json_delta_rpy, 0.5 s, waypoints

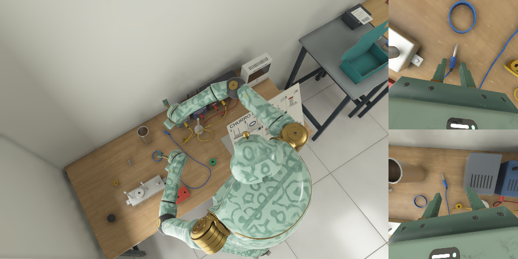R 566 -57 133, 30 0 -95, 2 -100 1, 59. L 436 91 25, 27 5 -96, 14 -99 -1, 32. Base. Camera -19 295 1624, 29 -25 -92, -73 -68 -5

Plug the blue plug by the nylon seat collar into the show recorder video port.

{"left": {"position": {"x": -0.1, "y": 0.8, "z": -16.2}, "rotation": {"roll": 0.1, "pitch": 0.2, "yaw": -0.2}}, "base": {"forward": 0.0, "left": 0.1, "turn_left": 0.0}}
